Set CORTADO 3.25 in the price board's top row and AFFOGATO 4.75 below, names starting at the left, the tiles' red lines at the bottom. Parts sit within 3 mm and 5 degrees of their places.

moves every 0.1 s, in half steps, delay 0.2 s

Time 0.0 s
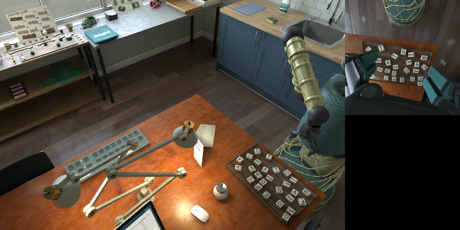C545 R663765444500600500546500411112e658669557

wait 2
R500502496500498500500
R499504490500496500500e487510489
R497506484502494500500e477516483
R495508478502492500500e471522476
R497510472502490500500e465526472
R496512468502490500500e460534468
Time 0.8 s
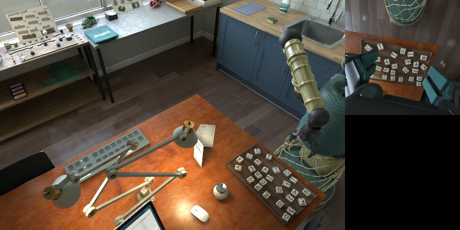C545 R662766440500600501550501413112e654672553

R494514464500488502500e456540466
R492516462500488502500e454544464
R492516460500488500500e452548461
R490516457500488500500e452552461
R490518457500488500500e452556461
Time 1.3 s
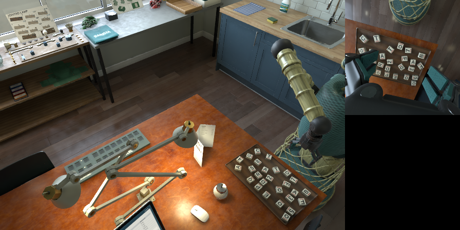C545 R660769430499600502559502419112e642683544

R490516459498490500500e454556464
R488516461498492500500e458556468
R488514465498492500500e463554470
R490514467498494498500e469550472
R491512472498494498500e473544477
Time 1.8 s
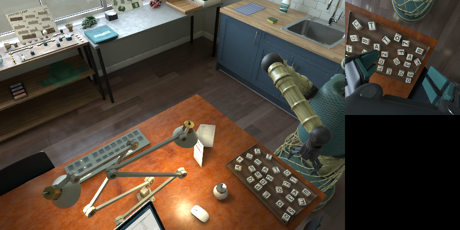C545 R656774419499600501566502425112e630699534

R491510478e477538481
R493508484498498500500e483530487
R495506488e488520491
R498504494e494510496
hold
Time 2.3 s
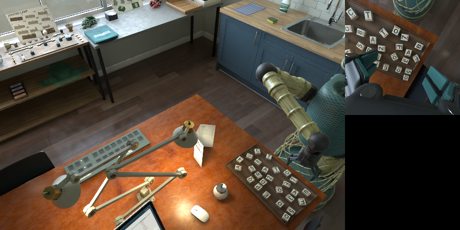C545 R654776413500600500569500427112e624708529

hold
R500500498500498500460
R497510490500498500460
R495522480500500500460
R492536468500500500460
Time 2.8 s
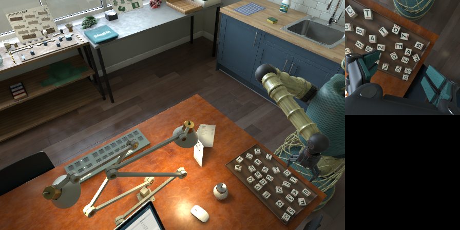C545 R654777412500600500569500428088e624709527

R488546457500500500476e498530460
R487560445e499542448
R481572433e503548438
R482574427498500502500e509550432
R482570429e511550434
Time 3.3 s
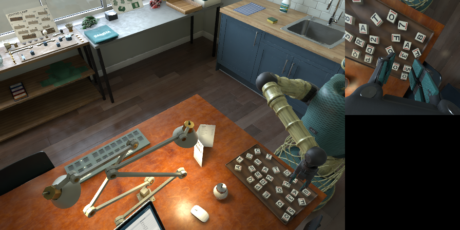C545 R650792399501600501569500428046e624719514

R485564439e511546444
R488556451e508540454
R492544468
R495534480
R497524490
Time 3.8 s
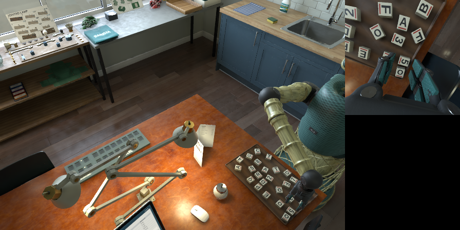C545 R646809384500600500569500428046e627731500

R500516496
R500508500
R500504502
hold
hold
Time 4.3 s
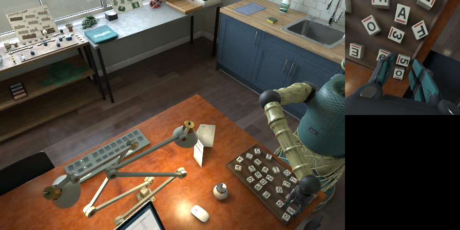C545 R646813382500600500569500428046e627733499

hold
R502510500500502500500
R504522500500504500500e496512496
R504526500e496514496
R502524500e498512496
R502518500e498510496
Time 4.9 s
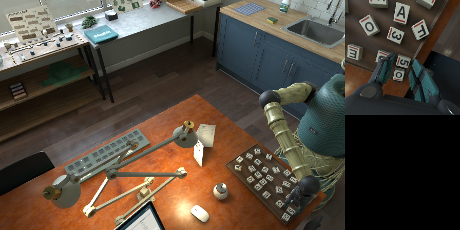C545 R646816382500600500568500427046e627734498

R500514500e498506498
R500510500e498506498
R500508500
hold
hold
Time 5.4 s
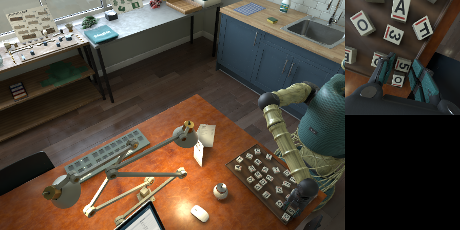C545 R646820382500600500568500427046e626737497

hold
R500500500500500500476
hold
hold
hold
R502494500
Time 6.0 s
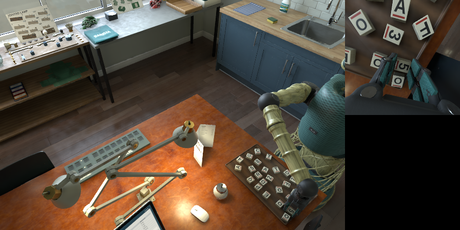C545 R646821382500600500568500427036e626737497

R502484500
R498472502500508500500
R490460505500520500500
R473454513500532500500e497474522
R451454524500544500500e490474532
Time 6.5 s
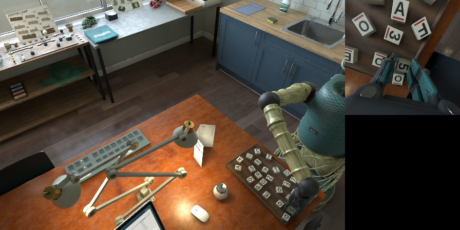C545 R646816383500600500564500424035e627733499

R436464531502552498500e490472536
R432472533502554500500e488476535
R443486527500550500500e490482530
R455502520500544500500e493490520
R471512515500536502500e495496510
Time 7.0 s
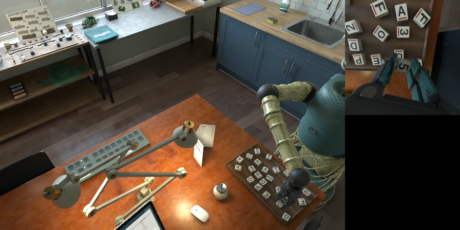C545 R631806390500600500525500403035e624726508

R486514507500526502500
R494510504500514500500
R496506502
hold
hold
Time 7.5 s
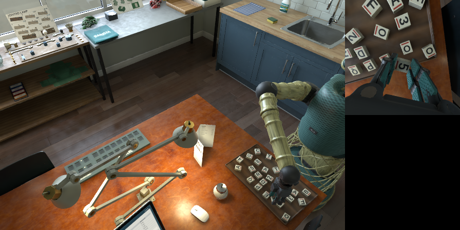C545 R625809392500600500500500400035e624726509

hold
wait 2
R502494500e500492498
R502482500e500482498
R500468500e500470498
R500458500e502460500
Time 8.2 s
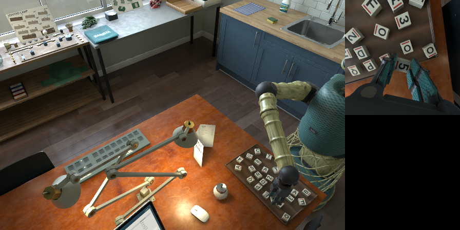C545 R625808392500600500500500400035e624724509

R500450500e504454500
R500454500e502458500
R500460500e500462500
R500462500e500464500
R500464500e500464500
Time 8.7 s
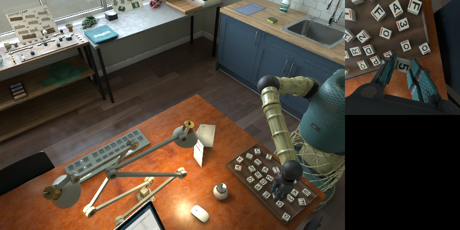C545 R625796392500600500500500400035e624712509

R500464500e500464498
R500462500e500464500
R502464500e500464500
R502466500e498464500
R500462500e498462498
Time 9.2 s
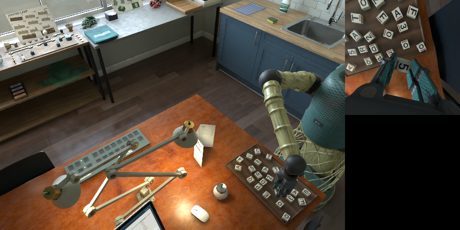C545 R625786392500600500500500400035e624702509

R500458500e500458500
R500458500e500458500
R500458500e500458500
R500462500e500460500
R500470500e498466498
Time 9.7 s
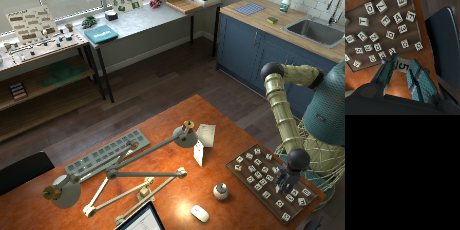C545 R625775392500600500500500400035e624691509

R502480500e498476498
Re498490500
hold
hold
hold
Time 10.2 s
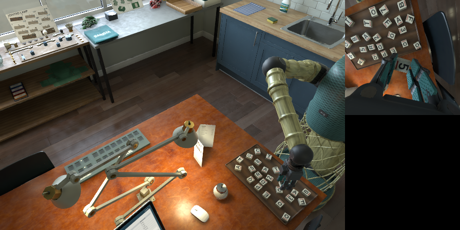C545 R625770392500600500500500400035e623686509

R500498500
B499500498
B492500490
B482500476
R504494506 B472501461
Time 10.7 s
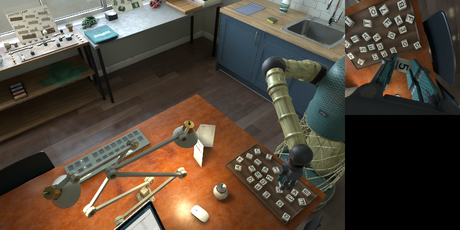C545 R625770393500600500499500400035e625686512

R502494506 B463502447
R500496504500502500500 B456503439
R500498502 B451503434
B449503433
B450503433
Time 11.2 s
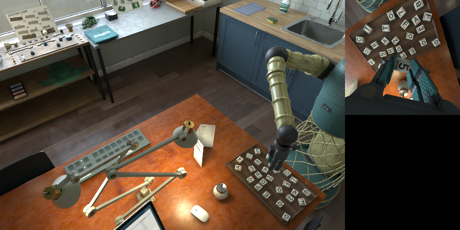C545 R619770429500600500480500402035e644686549

B454503437
B460502446
R500500498 B468501458
R500502494 B477501471
B489500485
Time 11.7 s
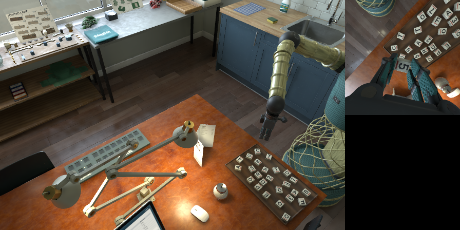C545 R623769475500600500458500409035e672686583

R498502496 B499500494
B506500492
B513500485
B519500478
R498502504 B524500472
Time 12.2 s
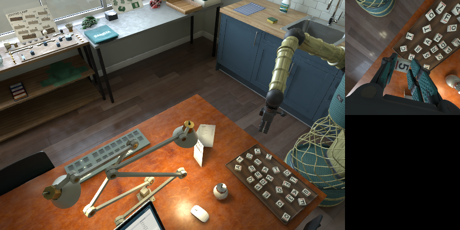C545 R623769483500600501453501412035e675685589

R498502502 B529499465
B535499459
B540499455
R498502502 B544498448
B549498443
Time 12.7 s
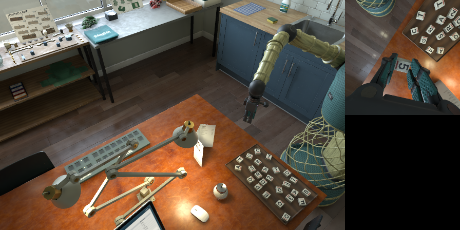C545 R601769509500600500442500418035e665685608

B553497440
B556497435
R500500502 B559497433
B561496429
B563496426
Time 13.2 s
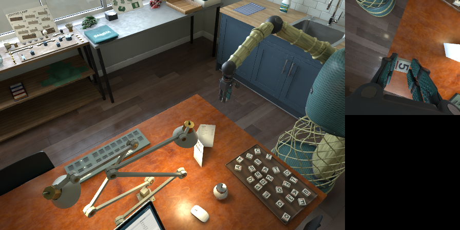C545 R571769562500600500425500434035e656685645

R502498504 B565495426
B567495423
B568495424
B567495424
B566495424
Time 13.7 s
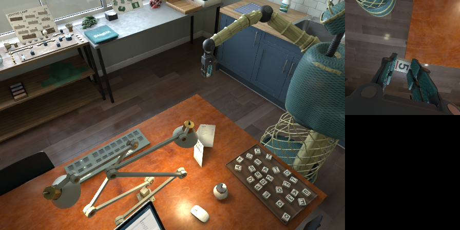C545 R551769636500600500409500459035e657685691

B566495426
B565495427
B563496429
B560496433
R500498496 B557496434
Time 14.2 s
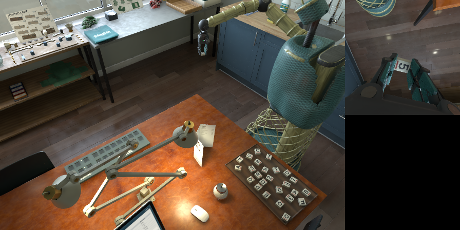C545 R554770714500600500401500487035e671685735

B553496439
B550497444
B546497449
B541497453
B536498460
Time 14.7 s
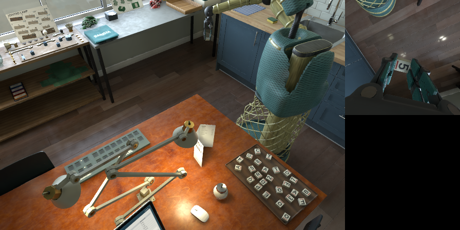C545 R573769773500600500401500511035e691685765

B531498467
R496498496 B526498471
B520499478
B514499485
R496498496 B509499490
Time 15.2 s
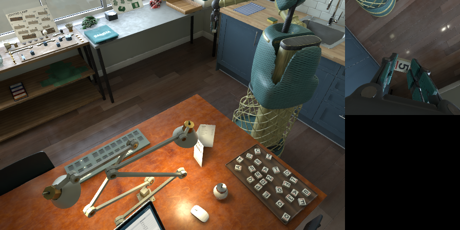C545 R590769807500600500403500525035e704685780

hold
hold
hold
hold
hold
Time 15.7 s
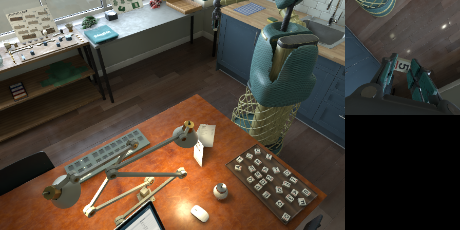C545 R592769811500600500404500527035e705685782

hold
hold
B500500501
B503500504
B507500508
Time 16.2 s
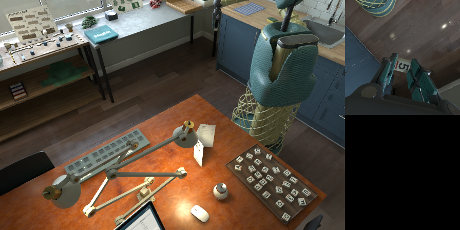C545 R593769811500600500404500527035e706685782

B511500515
B515500522
B520501528
R496500500 B524501533
R496502500 B528501537
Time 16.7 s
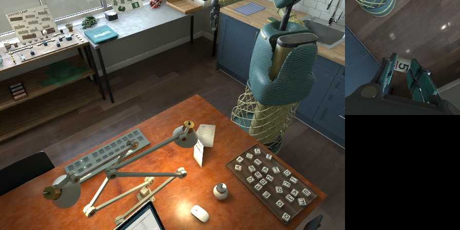C545 R585769813500600500403500523035e697685790

B533502544
B537502550
B540503552
B544503556
R498500498 B547503558
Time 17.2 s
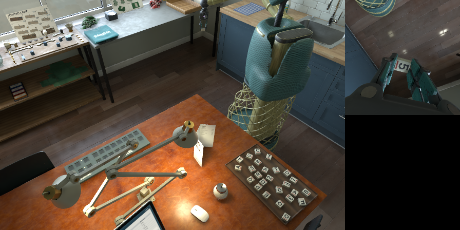C545 R555769812500600500400500508035e667685807

B550504562
B553504566
B556504567
B559505570
B561505573
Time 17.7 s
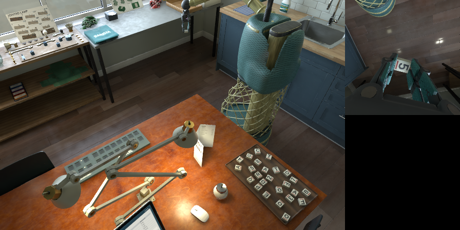C545 R510769801500600500401500485035e619685823

B563505573
B564505575
B566506577
B567506578
B567506578
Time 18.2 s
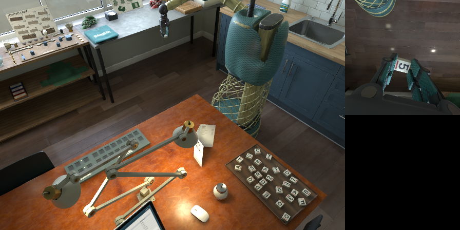C545 R460769775500600500410500457035e556685827

B568506579
R500498496 B569506580
B568506580
B568506579
B568506579
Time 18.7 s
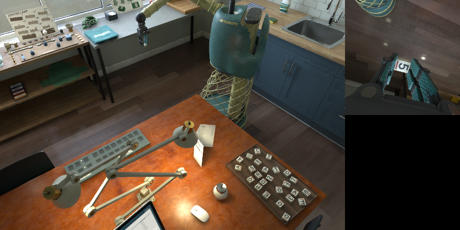C545 R415769731500600500428500430035e491685811

B566506578
B565505576
B564505573
B562505573
R502500500 B559505569
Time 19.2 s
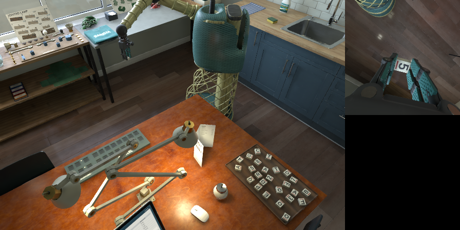C545 R388769677500600500453500412035e435685776

B557504565
B555504562
B553504560
R500500500 B550503555
B546503551
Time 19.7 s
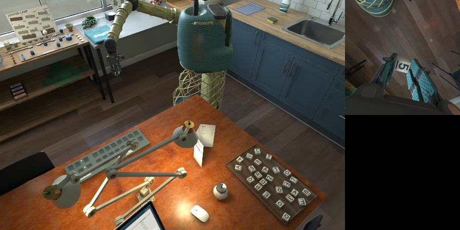C545 R379769623500600500479500402035e398685733

B542502548
B539502542
B536502539
R500500500 B532501534
B527501528
